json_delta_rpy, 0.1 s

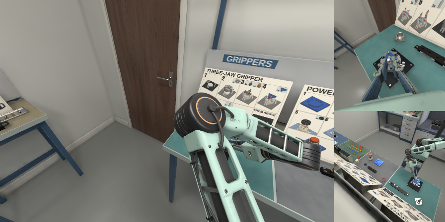R 501 140 107, 40 67 -63, 87 -50 2, 14. Base. Camera -5 180 606, 70 41 -59, 51 -86 0

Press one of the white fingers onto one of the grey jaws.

{"arm": {"position": {"x": 0.0, "y": 0.0, "z": -2.8}, "grip": 0.00}}
